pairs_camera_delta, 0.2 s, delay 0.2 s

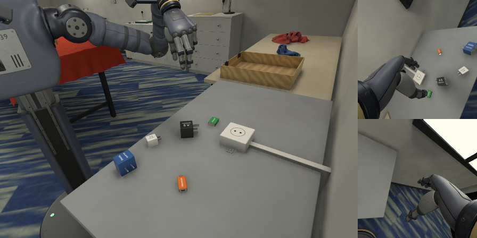R -309 32 317, 6 84 55, 53 44 -73, 96, tips 15 -12 123, 21 106 124, 4 106 125, -13 107 122, -28 104 102. L 3 -178 593, 15 81 57, -36 -49 79, 73, tips 15 -3 124, 24 -90 125, 6 -92 125, -10 -40 66, -21 -39 59. Camera 449, -6 -84 -55

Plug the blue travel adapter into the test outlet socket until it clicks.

R: position x=+0 y=+0 z=+0 | L: position x=-41 y=+44 z=-6 rotation rx=+2.5 ry=+17.2 rz=+2.5 grip=-3 thumb thumb_x=+0 thumb_y=-1 thumb_z=+0 index index_x=+0 index_y=+0 index_z=+0 middle middle_x=+0 middle_y=+3 middle_z=+0 ring ring_x=+0 ring_y=+0 ring_z=-1 little little_x=+0 little_y=-1 little_z=-1
